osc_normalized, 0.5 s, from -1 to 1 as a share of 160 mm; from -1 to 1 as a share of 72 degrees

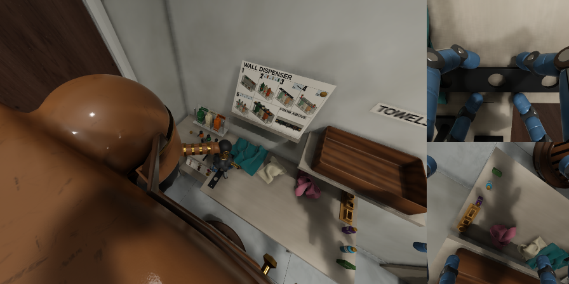R 487 -455 468, 0 0 -100, 0 100 0, 195, tips 0 -110 179, 109 0 179, 0 109 179, -109 0 179. L 445 323 26, 2 0 -100, -54 -84 -1, 73, tips 0 46 178, 46 0 179, 0 -46 179, -46 0 179. Base. Head 45 53. Camera 86 51 947, 42 42 -80, 71 -70 0

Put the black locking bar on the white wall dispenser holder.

[0.001, -0.001, -0.001, 0.000, 0.000, 0.000, -1.00, 0.000, 0.000, 0.000, 0.000, 0.000, 0.000, 0.000, 0.000, 0.000, 0.000, 0.000, 0.000, 0.005, 0.002, -0.044, 0.002, -0.001, 0.002, 0.25, 0.000, 0.000, 0.000, 0.000, 0.000, 0.000, 0.000, 0.000, 0.000, 0.000, 0.000, 0.000, 0.000, 0.000, 0.000, 0.000, 0.000]
